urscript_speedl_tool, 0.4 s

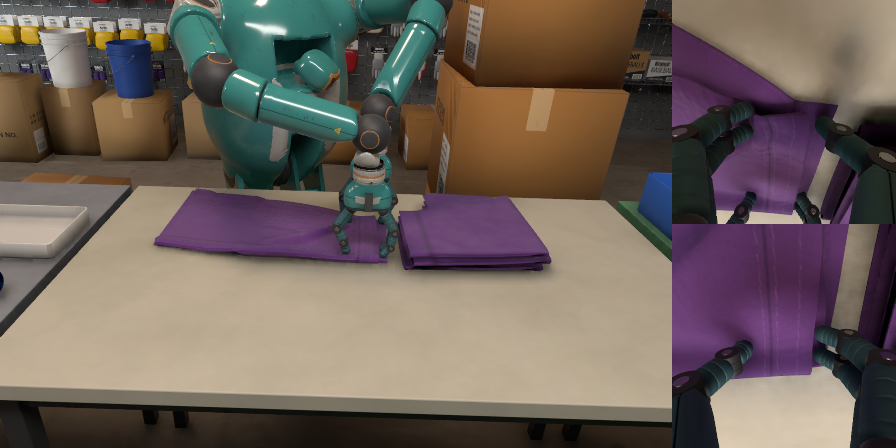R 72 514 903, 1 100 0, 100 -1 -2, 57, tips 0 -38 145, 12 36 146, -12 36 147. L 80 513 1044, -6 99 -10, 100 6 -2, 58, tips 0 38 145, 12 -36 146, -12 -37 146. Base. Camera 533, 1 46 89, 100 -3 0

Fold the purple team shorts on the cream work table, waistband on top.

speedl(in_tool([-0.002, 0.000, -0.002, 0.00, 0.00, 0.00]), a=5) # right
rq_move(133) # right
set_thumb([0.000, -0.003, 0.001]) # right
set_index([0.000, 0.003, 0.001]) # right
set_middle([0.000, 0.003, -0.002]) # right
speedl(in_tool([0.000, 0.000, -0.002, 0.00, 0.00, 0.00]), a=5) # left
rq_move(136) # left
set_thumb([0.000, 0.002, 0.002]) # left
set_index([0.000, 0.000, 0.000]) # left
set_middle([0.000, 0.000, 0.000]) # left
set_base([0.000, 0.000, 0.000])
